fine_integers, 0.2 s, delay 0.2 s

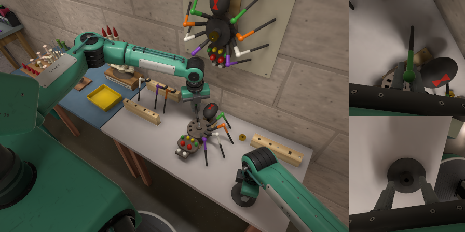R 441 -319 43, 0 0 -100, -97 -25 0, 48. L 642 2 97, -1 -2 -100, 67 -75 0, 11. Base. Camera 103 -323 801, 50 41 -76, 56 -82 -8
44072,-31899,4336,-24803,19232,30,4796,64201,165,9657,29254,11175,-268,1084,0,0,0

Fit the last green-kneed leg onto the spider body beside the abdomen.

44073,-31885,4347,-24810,19237,20,4796,64170,188,8744,29253,11169,-267,0,1,8,3
